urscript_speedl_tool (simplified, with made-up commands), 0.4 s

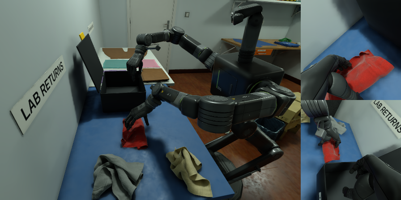R -62 383 849, 1 100 0, -48 0 -88, 24, tips 15 20 124, 15 74 125, 6 44 74, -10 40 66, -21 39 60. L -35 544 619, 0 100 -1, 98 0 18, 88, tips 15 4 125, 21 -98 126, 4 -100 126, -13 -100 122, -28 -99 105. Base. Camera 577, 3 53 84, 100 -5 0

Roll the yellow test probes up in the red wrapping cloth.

right: speedl(in_tool([-0.001, -0.001, 0.000, 0.00, 0.00, 0.00]), a=5)
right: rq_move(191)
right: set_thumb([0.000, 0.000, 0.000])
right: set_index([0.000, 0.000, 0.000])
right: set_middle([0.000, 0.000, 0.000])
right: set_ring([0.000, 0.000, 0.000])
right: set_little([0.000, 0.000, 0.000])
left: speedl(in_tool([0.001, 0.002, 0.036, 0.00, 0.00, 0.00]), a=5)
left: rq_move(17)
left: set_thumb([0.000, 0.014, -0.004])
left: set_index([0.000, -0.007, -0.002])
left: set_middle([0.000, -0.003, 0.000])
left: set_ring([0.000, 0.000, 0.000])
left: set_little([0.000, 0.000, 0.000])
set_base([0.000, 0.000, 0.000])
